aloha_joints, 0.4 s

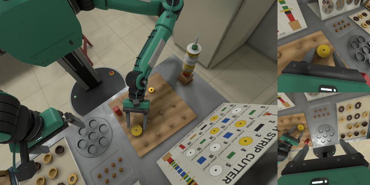R joints 106 27 -88 89 -76 99 -116, 603 -92 1047, 0 0 -100, 0 -100 0, 110. L joints 74 47 -92 110 48 -38 -143, 640 104 807, 55 -50 -67, -67 -74 0, 63. Torso joints 530. Camera 816 95 1457, -42 15 -90, 57 81 -13
[1.299, 0.817, -1.611, 1.916, 0.839, -0.666, -2.492, 0.58, 1.854, 0.467, -1.537, 1.560, -1.320, 1.732, -2.023, 1.00, 0.530]

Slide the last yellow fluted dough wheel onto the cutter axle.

[1.280, 0.779, -1.614, 1.868, 0.820, -0.650, -2.490, 0.58, 1.854, 0.467, -1.537, 1.561, -1.319, 1.732, -2.023, 1.00, 0.530]
